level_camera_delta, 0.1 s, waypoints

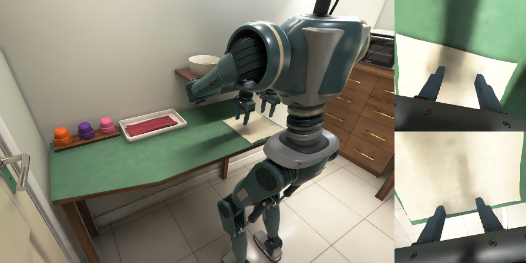R 404 572 1075, 0 100 -1, -49 1 87, 52. L 245 570 984, -2 100 0, -50 -1 86, 52. Base. Camera 1374, 1 55 84, 100 -2 0

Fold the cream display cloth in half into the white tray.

R501539501500500500500 L500540500501500500500 B500500500
